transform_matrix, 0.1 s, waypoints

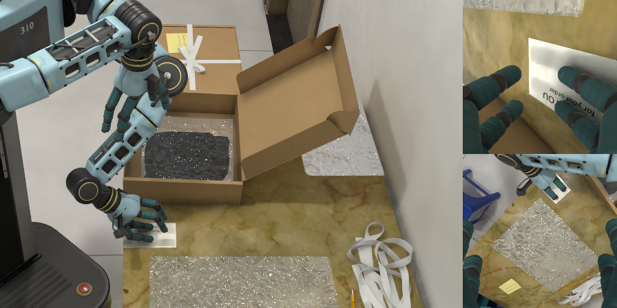R 406 72 424, 0 0 -100, 0 100 0, 112, tips 19 -66 131, 19 66 131, -19 66 131, -19 -66 131. L 415 127 29, 52 52 -68, -48 -48 -73, 31, tips 19 23 131, 19 -24 131, -19 -24 131, -19 23 131. Camera 1192 -725 1453, -40 58 -71, 76 64 9
right matrix: -1.000 0.001 -0.001 0.406 0.001 1.000 -0.002 0.072 0.001 -0.002 -1.000 0.424; gripper: 0.112; thumb: 0.019 -0.066 0.131; index: 0.019 0.066 0.131; middle: -0.019 0.066 0.131; ring: -0.019 -0.066 0.131
left matrix: 0.709 -0.477 0.520 0.415 -0.706 -0.484 0.517 0.127 0.005 -0.734 -0.679 0.029; gripper: 0.031; thumb: 0.019 0.023 0.131; index: 0.019 -0.024 0.131; middle: -0.019 -0.024 0.131; ring: -0.019 0.023 0.131

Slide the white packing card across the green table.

right matrix: -1.000 0.000 0.000 0.406 0.000 1.000 -0.001 0.072 0.000 -0.001 -1.000 0.424
left matrix: 0.708 -0.473 0.524 0.385 -0.706 -0.475 0.526 0.096 0.000 -0.742 -0.671 0.027; gripper: 0.036; thumb: 0.019 0.028 0.132; ring: -0.019 0.028 0.132
